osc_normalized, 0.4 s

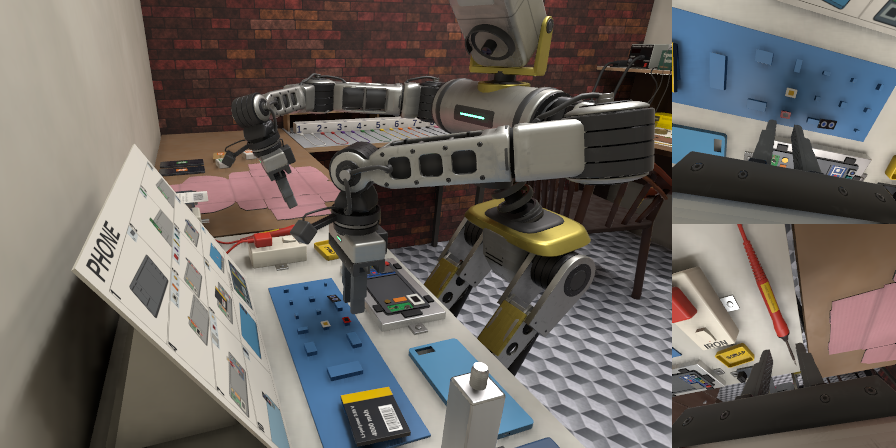R 465 -157 87, -34 4 -94, -11 -99 0, 33. L 486 212 46, 0 0 -100, -10 -99 0, 22. Base. Camera 743 719 409, -38 -84 -39, -91 41 0

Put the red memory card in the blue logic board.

[0.000, 0.000, 0.000, 0.000, 0.000, 0.000, 0.40, -0.007, 0.005, -0.050, 0.000, 0.000, 0.000, 0.59, 0.000, 0.000, 0.000]
